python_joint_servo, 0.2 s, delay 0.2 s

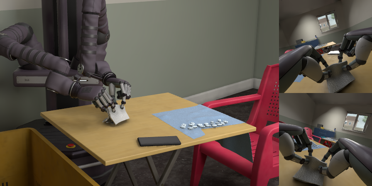R joints 6 86 58 71 -21 17 -42, 633 295 60, -14 63 -76, 48 72 51, 5, tips 16 20 140, 16 44 142, 7 37 67, -9 36 59, -23 35 53. L joints -20 45 -24 128 40 -66 13, 582 325 58, 61 14 -78, -48 -72 -51, 0, tips 17 -29 140, 15 -51 142, 7 -37 67, -9 -36 59, -23 -34 53. Torso joints 231. Camera 2419 404 613, -97 0 -26, 0 100 1
right.servo_j([0.100, 1.498, 1.016, 1.239, -0.361, 0.301, -0.742])
right.gripper.move(0.005)
right.move_thumb(0.016, 0.020, 0.140)
right.move_index(0.016, 0.044, 0.142)
right.move_middle(0.007, 0.037, 0.067)
right.move_ring(-0.009, 0.036, 0.059)
right.move_little(-0.023, 0.035, 0.053)
left.servo_j([-0.343, 0.780, -0.418, 2.237, 0.703, -1.147, 0.229])
left.gripper.move(0.000)
left.move_thumb(0.017, -0.029, 0.140)
left.move_index(0.015, -0.051, 0.142)
left.move_middle(0.007, -0.037, 0.067)
left.move_ring(-0.009, -0.036, 0.059)
left.move_little(-0.023, -0.034, 0.053)
torso.move(0.231)

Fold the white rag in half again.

right.servo_j([0.101, 1.578, 1.081, 1.171, -0.392, 0.320, -0.807])
right.gripper.move(0.000)
right.move_thumb(0.016, 0.029, 0.138)
right.move_index(0.017, 0.034, 0.138)
left.servo_j([-0.314, 0.833, -0.426, 2.205, 0.671, -1.196, 0.253])
left.move_thumb(0.015, -0.036, 0.138)
left.move_index(0.016, -0.041, 0.138)
left.move_middle(0.007, -0.037, 0.066)
